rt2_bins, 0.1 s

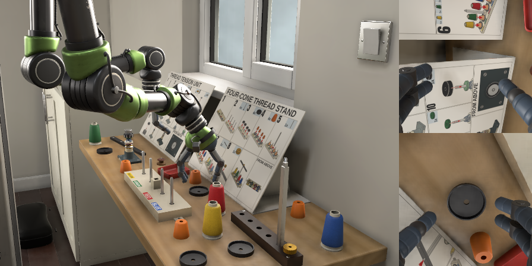R 444 22 49, -2 1 -100, -90 43 2, 71, tips 0 -45 146, 12 43 147, -12 43 146. L 463 301 152, 64 0 -76, -76 0 -64, 81, tips 0 50 146, 12 -48 147, -12 -48 147. Base. Camera 28 -1095 513, 33 90 -27, 94 -34 1

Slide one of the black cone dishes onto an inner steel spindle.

0 128 127 123 128 128 128 111 128 128 128 128 128 128 128 128 128 128 128 128 128 128 128 91 128 128 128 128 128 128 128 128 128 128 128 128
